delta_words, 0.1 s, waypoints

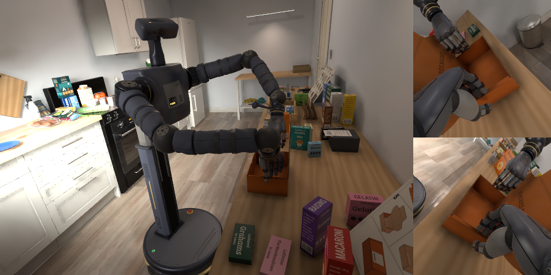R 172 452 697, 4 100 3, 33 -4 94, 20, tips 15 29 125, 21 65 126, 4 63 125, -13 65 121, -27 67 109. L 251 449 927, 0 100 0, 33 0 94, 21, tips 15 -29 125, 21 -64 125, 4 -65 125, -12 -65 122, -27 -67 109. Base. Camera 1401, -4 38 93, 99 10 0

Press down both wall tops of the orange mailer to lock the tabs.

R down 13 near 2 tipleft 1 open 4t500500499i500501500m499509504r500500500l500500500 L down 4 near 2 cw 1 open 1t500500500i500498501m500500500r500500500l500499500 B500500500
